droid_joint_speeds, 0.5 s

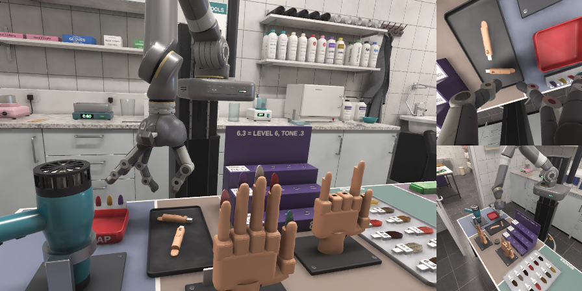R joints 51 45 14 114 -31 29 101, 431 -289 105, -2 2 -100, -59 -80 -1, 29, tips 0 -27 175, 30 124 157, 0 25 178, -30 125 157. Torso joints 897. Camera 998 -436 342, -86 45 -22, 45 89 5

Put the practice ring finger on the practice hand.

[0.40, 0.25, 0.17, -0.29, 0.60, 0.43, 0.25, 0.81, 0.000, 0.000, 0.000, 0.000, 0.000, 0.000, 0.000, 0.000, 0.000, 0.000, 0.000, 0.000, 0.002]
